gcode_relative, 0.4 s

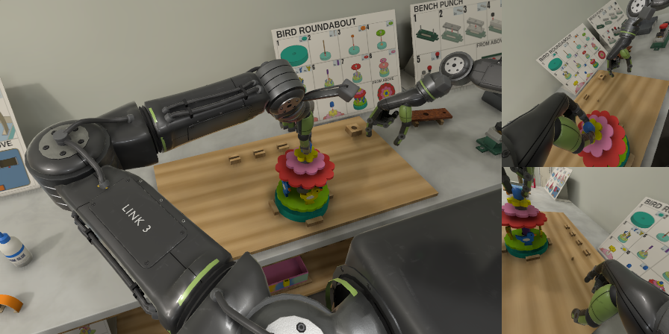R 517 -267 89, -21 26 -94, 77 64 1, 36, tips 15 11 125, 15 82 126, 7 43 74, -10 40 66, -21 39 59. L 448 -5 195, -8 -16 -98, -86 50 -1, 8, tips 15 -30 124, 15 -61 125, 6 -45 63, -10 -42 56, -22 -41 51. Base. Camera -38 265 641, 70 -21 -68, -32 -95 -4

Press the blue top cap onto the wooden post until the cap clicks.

T1 G91 G1 X-0.3 Y0.0 Z0.2 A0.0 B0.0 C0.0 S36.1
T2 G91 G1 X-0.6 Y0.3 Z-8.5 A0.0 B0.0 C0.0 S0.0
